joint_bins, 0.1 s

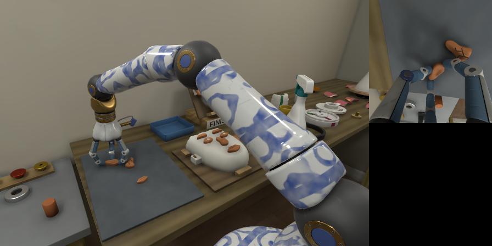R joints 2 54 23 62 -20 66 -129, 657 98 12, 3 0 -100, -85 52 -2, 32, tips 0 -5 146, 31 19 145, -27 15 146. Torso joints 541. Base. Camera 43 309 431, 68 -60 -42, -66 -75 1

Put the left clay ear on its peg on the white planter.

128 128 128 128 128 128 128 31 128 128 128 128 128 128 128 128 128 128 128 128 128
